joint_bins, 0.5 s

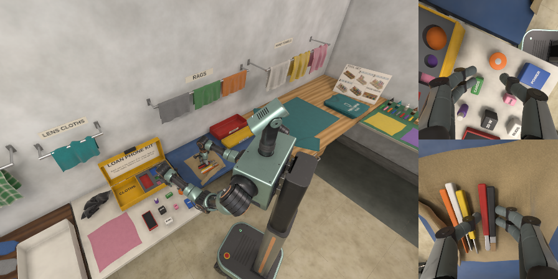R joints 24 -5 72 -4 -96 28, 545 -200 799, 0 0 -100, 89 -45 -1, 23, tips 0 -20 146, 12 20 147, -12 20 147. L joints 30 -10 72 5 -102 5, 571 112 866, -1 -22 -98, -100 2 0, 40, tips 0 29 146, 12 -28 147, -12 -28 147. Torso joints 763. Base. Camera -104 659 2072, 41 -60 -69, -84 -54 -3

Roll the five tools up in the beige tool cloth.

128 128 128 128 128 128 13 128 134 125 128 124 125 128 124 126 128 128 128 128 128 128 81 128 128 128 128 128 128 128 128 128 128 128 128 128
